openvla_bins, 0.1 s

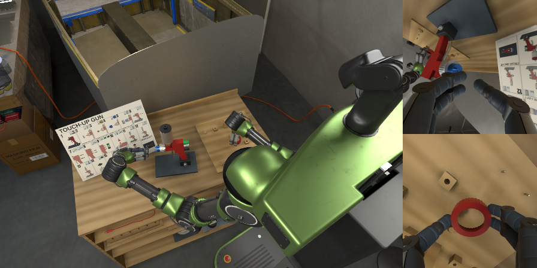R 191 25 1401, 3 61 79, -40 73 -55, 52, tips 0 -34 145, 12 34 146, -12 35 147. L -272 79 1195, 54 -18 82, -83 -23 50, 11, tips 0 15 146, 12 -13 146, -12 -13 147. Base. Camera 2066, -1 -61 -79

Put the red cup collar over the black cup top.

115 120 115 123 128 119 75 128 128 128 128 128 128 128 128 128 128 128 128 128 128 128 23 128 128 128 128 128 128 128 128 128 128 128 128
